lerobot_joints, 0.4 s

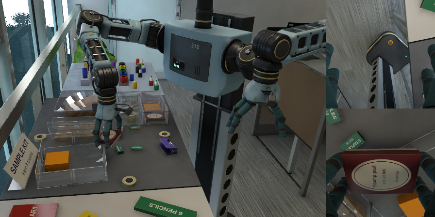R joints 105 25 -117 104 99 -67 42, 433 -66 890, 0 0 -100, 86 52 0, 82, tips 19 -48 131, 19 50 131, -19 50 131, -19 -48 131. L joints 45 130 -33 135 -58 83 -30, 272 391 1063, 0 0 -100, 67 -74 1, 112, tips 19 66 131, 19 -66 131, -19 -66 131, -19 66 131. Torso joints 683. Base. Camera 964 740 1451, -64 -65 -42, -73 69 4
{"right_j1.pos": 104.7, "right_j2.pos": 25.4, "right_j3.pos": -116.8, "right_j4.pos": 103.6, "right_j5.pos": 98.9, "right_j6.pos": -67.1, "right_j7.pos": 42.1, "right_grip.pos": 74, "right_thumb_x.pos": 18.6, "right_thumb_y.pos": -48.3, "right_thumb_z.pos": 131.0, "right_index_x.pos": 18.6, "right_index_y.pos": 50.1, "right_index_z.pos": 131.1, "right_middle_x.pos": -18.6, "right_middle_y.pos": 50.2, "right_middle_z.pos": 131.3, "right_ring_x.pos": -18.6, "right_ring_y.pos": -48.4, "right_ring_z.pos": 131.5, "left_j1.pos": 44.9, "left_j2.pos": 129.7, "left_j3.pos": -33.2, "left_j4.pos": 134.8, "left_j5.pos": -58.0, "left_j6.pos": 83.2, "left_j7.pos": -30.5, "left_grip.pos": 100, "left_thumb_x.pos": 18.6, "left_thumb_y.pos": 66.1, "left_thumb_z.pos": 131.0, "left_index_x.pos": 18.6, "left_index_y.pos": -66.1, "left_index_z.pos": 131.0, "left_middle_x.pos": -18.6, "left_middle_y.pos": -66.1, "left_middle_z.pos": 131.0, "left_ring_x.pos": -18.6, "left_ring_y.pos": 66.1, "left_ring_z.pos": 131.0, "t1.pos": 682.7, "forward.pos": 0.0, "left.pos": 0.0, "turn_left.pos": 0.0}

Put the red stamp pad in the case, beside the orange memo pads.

{"right_j1.pos": 102.1, "right_j2.pos": 32.3, "right_j3.pos": -115.6, "right_j4.pos": 97.7, "right_j5.pos": 98.0, "right_j6.pos": -69.9, "right_j7.pos": -16.9, "right_grip.pos": 61, "right_thumb_x.pos": 18.6, "right_thumb_y.pos": -36.3, "right_thumb_z.pos": 131.6, "right_index_x.pos": 18.6, "right_index_y.pos": 30.7, "right_index_z.pos": 131.7, "right_middle_x.pos": -18.6, "right_middle_y.pos": 31.9, "right_middle_z.pos": 132.0, "right_ring_x.pos": -18.6, "right_ring_y.pos": -31.4, "right_ring_z.pos": 131.7, "left_j1.pos": 44.9, "left_j2.pos": 129.7, "left_j3.pos": -33.3, "left_j4.pos": 134.9, "left_j5.pos": -58.1, "left_j6.pos": 83.1, "left_j7.pos": -30.5, "left_grip.pos": 100, "left_thumb_x.pos": 18.6, "left_thumb_y.pos": 66.1, "left_thumb_z.pos": 131.0, "left_index_x.pos": 18.6, "left_index_y.pos": -66.1, "left_index_z.pos": 131.0, "left_middle_x.pos": -18.6, "left_middle_y.pos": -66.1, "left_middle_z.pos": 131.0, "left_ring_x.pos": -18.6, "left_ring_y.pos": 66.1, "left_ring_z.pos": 131.0, "t1.pos": 683.7, "forward.pos": -0.1, "left.pos": 0.1, "turn_left.pos": 0.0}
